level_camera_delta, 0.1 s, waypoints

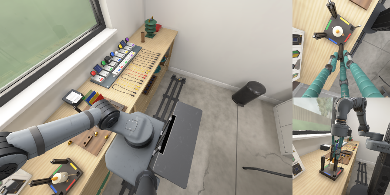R -490 650 -153, 0 100 0, 75 0 66, 22. Base. Camera 839, 0 85 53, 100 0 0

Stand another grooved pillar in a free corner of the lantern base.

R500516500500500500478 B500501500
